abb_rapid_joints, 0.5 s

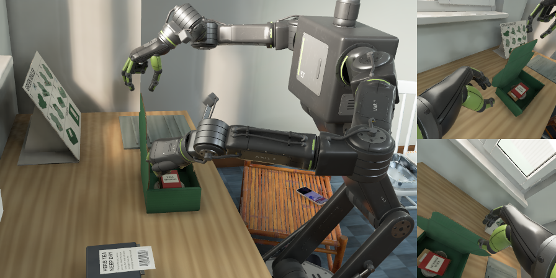R joints 83 22 -67 95 45 -94 63, 575 -54 322, 9 0 -100, 100 -2 9, 39, tips 15 20 124, 24 74 125, 7 74 125, -10 40 66, -21 39 60. L joints 65 60 -68 86 116 -51 2, 530 218 223, -23 -60 -77, -93 36 0, 28, tips 15 -25 125, 24 -68 125, 6 -69 126, -10 -40 66, -21 -39 60. Torso joints 441. Base. Camera 699 1161 739, -24 -87 -42, -97 23 7
T_ROB_R: MoveAbsJ [82.7,21.9,-67.4,94.8,44.8,-93.5,63.2], vmax, fine, tool0;
T_ROB_R: g_MoveTo 38.5;
T_ROB_R: Set_thumb [15.1,20.2,124.2];
T_ROB_R: Set_index [23.5,73.7,125.3];
T_ROB_R: Set_middle [6.5,73.7,125.2];
T_ROB_R: Set_ring [-9.8,40.2,66.5];
T_ROB_R: Set_little [-21.5,39.0,60.1];
T_ROB_L: MoveAbsJ [65.1,59.6,-67.7,86.1,116.0,-50.8,2.2], vmax, fine, tool0;
T_ROB_L: g_MoveTo 28.1;
T_ROB_L: Set_thumb [15.0,-25.3,124.8];
T_ROB_L: Set_index [23.7,-68.2,125.2];
T_ROB_L: Set_middle [6.3,-68.6,125.7];
T_ROB_L: Set_ring [-9.9,-40.3,66.1];
T_ROB_L: Set_little [-21.1,-38.9,59.8];
Set_torso [440.9];
Set_base [0.0,0.0,0.0];

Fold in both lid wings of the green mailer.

T_ROB_R: MoveAbsJ [75.7,25.5,-73.3,103.2,32.0,-87.8,71.3], vmax, fine, tool0;
T_ROB_R: g_MoveTo 21.3;
T_ROB_R: Set_thumb [15.2,27.5,124.2];
T_ROB_R: Set_index [23.5,63.4,125.4];
T_ROB_R: Set_middle [6.5,63.4,125.2];
T_ROB_R: Set_ring [-9.8,41.0,66.0];
T_ROB_R: Set_little [-21.2,39.8,59.5];
T_ROB_L: MoveAbsJ [64.9,59.5,-67.8,85.9,116.0,-50.7,2.0], vmax, fine, tool0;
T_ROB_L: g_MoveTo 28.5;
T_ROB_L: Set_thumb [15.1,-25.2,124.8];
T_ROB_L: Set_index [23.7,-68.8,125.9];
T_ROB_L: Set_middle [6.3,-68.7,125.7];
T_ROB_L: Set_ring [-10.0,-40.3,65.6];
T_ROB_L: Set_little [-20.9,-38.8,59.9];
Set_torso [442.6];
Set_base [0.0,0.1,0.0];
